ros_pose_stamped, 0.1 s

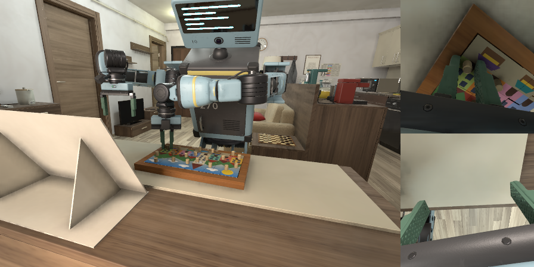R 382 -367 164, 1 0 -100, 17 -99 0, 110. L 386 -153 45, 0 0 -100, -34 94 0, 21. Base. Camera 1049 166 296, -93 -26 -26, -27 96 2
right_pose: {position: {x: 0.3824, y: -0.3666, z: 0.1636}, orientation: {x: 0.996, y: 0.085, z: 0.006, w: 0.002}}
right_gripper: {position: 0.1100}
left_pose: {position: {x: 0.3860, y: -0.1527, z: 0.0449}, orientation: {x: -0.171, y: 0.985, z: -0.001, w: 0.001}}
left_gripper: {position: 0.0207}
base: {forward: 0.0000, left: 0.0000, turn_left: 0.000}

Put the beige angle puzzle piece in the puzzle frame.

right_pose: {position: {x: 0.3824, y: -0.3667, z: 0.1636}, orientation: {x: 0.996, y: 0.085, z: 0.006, w: 0.002}}
left_pose: {position: {x: 0.3853, y: -0.1519, z: 0.0539}, orientation: {x: -0.171, y: 0.985, z: -0.001, w: 0.001}}
base: {forward: -0.0001, left: -0.0001, turn_left: 0.000}
